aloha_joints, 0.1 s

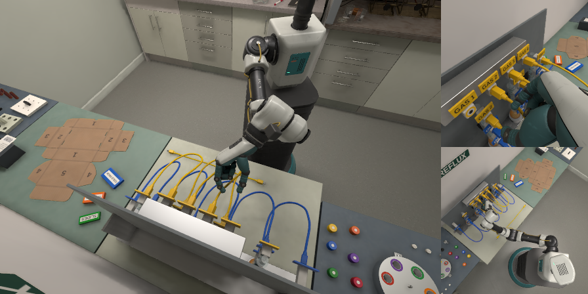R joints 66 7 79 -38 -103 87, 624 -403 1181, 63 -11 -77, -18 -98 -1, 15, tips 15 25 124, 15 69 125, 7 43 73, -10 40 64, -22 39 58. Torso joints 314. Base. Camera 831 -444 1679, -57 6 -82, 15 99 -4
[1.154, 0.117, 1.383, -0.662, -1.801, 1.519, 0.16, 0.015, 0.025, 0.124, 0.015, 0.069, 0.125, 0.007, 0.043, 0.073, -0.010, 0.040, 0.064, -0.022, 0.039, 0.058, 0.314, 0.000, 0.000, 0.000]

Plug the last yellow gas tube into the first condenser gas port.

[1.039, 0.062, 1.590, -0.535, -1.830, 1.358, 0.16, 0.015, 0.025, 0.124, 0.015, 0.068, 0.125, 0.007, 0.043, 0.074, -0.010, 0.040, 0.066, -0.021, 0.039, 0.059, 0.313, 0.000, 0.000, 0.000]
